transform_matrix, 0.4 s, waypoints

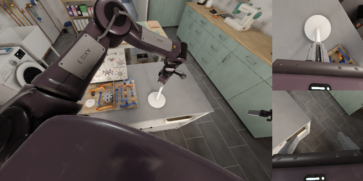R 431 -467 1223, 51 -23 -83, -12 -97 20, 110. L 541 -9 1092, 0 0 -100, -95 30 0, 10. Base. Head 22 57. Camera 120 22 1610, 50 20 -84, 37 -93 0
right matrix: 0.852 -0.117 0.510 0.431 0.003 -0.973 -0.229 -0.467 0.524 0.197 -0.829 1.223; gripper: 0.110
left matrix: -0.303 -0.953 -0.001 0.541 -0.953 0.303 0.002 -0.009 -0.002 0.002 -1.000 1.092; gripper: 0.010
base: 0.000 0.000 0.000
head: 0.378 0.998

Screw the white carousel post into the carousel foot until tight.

right matrix: 0.852 -0.117 0.511 0.431 0.004 -0.973 -0.230 -0.467 0.524 0.198 -0.828 1.223
left matrix: -0.926 -0.378 0.000 0.542 -0.378 0.926 0.003 -0.009 -0.001 0.002 -1.000 1.092; gripper: 0.000
head: 0.381 0.999
